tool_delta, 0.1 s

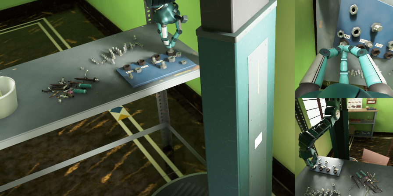R -16 812 1629, 0 100 1, -98 0 -21, 0, tips 0 -8 153, 6 3 152, -7 4 154. Base. Camera 1566, -6 54 84, 99 12 0

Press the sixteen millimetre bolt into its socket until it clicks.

R501500515500501500500t500507496i492495496m510494494 B500500500
